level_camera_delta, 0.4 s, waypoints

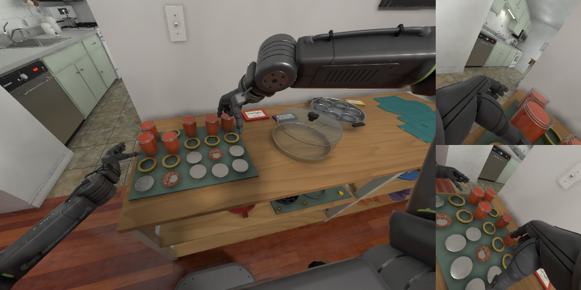R 34 257 351, 0 100 0, -59 0 80, 60, tips 13 -11 103, 13 89 104, 5 36 63, -9 34 55, -18 32 50. L -345 420 397, 44 29 85, 89 0 -46, 81, tips 13 10 103, 18 -89 104, 3 -90 105, -11 -90 102, -24 -88 86. Base. Head -11 45. Camera 1275, 0 71 71, 100 0 0

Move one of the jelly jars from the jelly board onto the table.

R500500500500500500501t500500500i501500500m500500500r500500500l500500500 L507512513500500500500t500500500 B500500500
